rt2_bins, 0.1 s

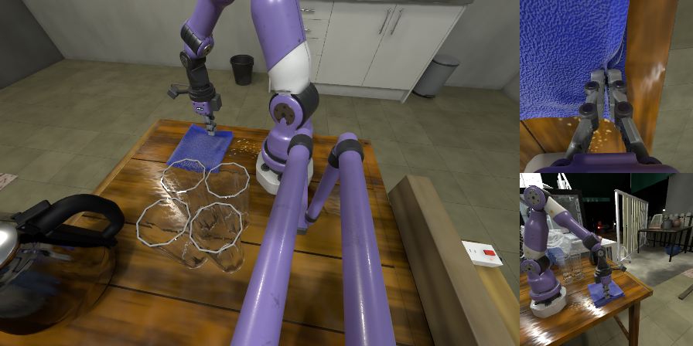R 236 -117 28, 0 -3 -100, -6 -100 3, 2. Camera 12 325 400, 10 -62 -78, -99 -16 0

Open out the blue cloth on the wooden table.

0 128 130 133 128 128 128 255
